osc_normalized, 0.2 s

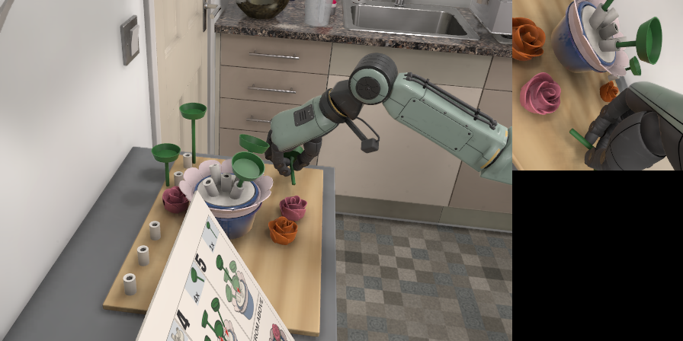R 575 -43 64, 13 -44 -89, 91 40 -7, 3, tips 19 45 149, 31 67 150, 8 66 150, -14 51 67. Camera 359 838 603, 27 -81 -52, -94 -34 5

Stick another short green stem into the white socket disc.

[-0.005, -0.002, -0.096, 0.006, -0.006, 0.001, 1.00, 0.000, 0.000, 0.000, 0.000, 0.000, 0.000, 0.000, 0.000, 0.000, 0.000, 0.000, 0.000]
